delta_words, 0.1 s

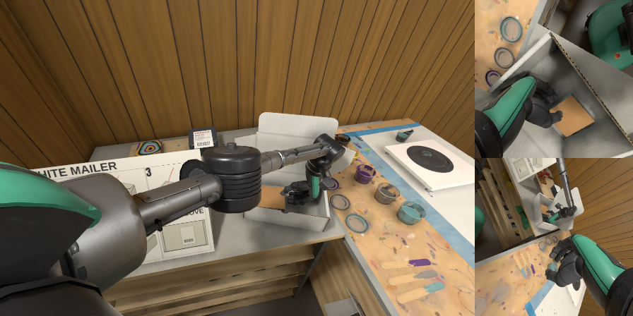R 455 309 82, 18 97 17, -65 -1 76, 25, tips 15 27 124, 21 67 125, 4 66 125, -13 67 122, -27 69 109. L 156 561 423, -73 67 15, -65 -75 14, 25, tips 15 -27 124, 21 -67 125, 4 -67 125, -12 -67 121, -28 -69 109. Base. Head 29 40. Camera 602, -1 67 74, 100 2 0

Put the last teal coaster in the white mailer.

R right 0 close 1t500500500i501501500m500500500r500500500l500500500 L right 3 up 22 near 1 close 9t501492498i500504499m500502499r500502500l500502500 B500500500
